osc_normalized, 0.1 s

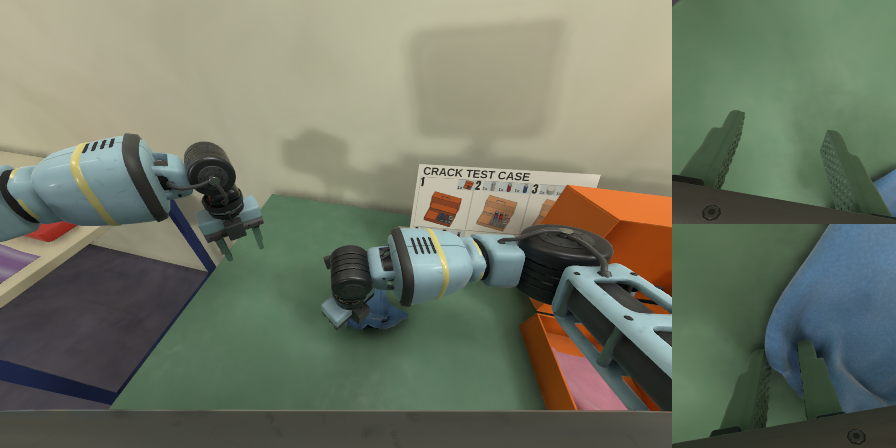R 378 -28 14, 5 -2 -100, 66 -75 5, 22. L 479 212 149, -1 0 -100, 51 -86 -1, 60. Base. Head 0 44. Camera 147 0 550, 72 0 -70, 0 -100 0

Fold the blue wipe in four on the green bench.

[0.006, -0.005, 0.000, 0.000, 0.000, 0.000, 0.72, 0.000, 0.000, 0.000, 0.000, 0.000, 0.000, -0.09, 0.000, 0.000, 0.000, 0.000, 0.000]
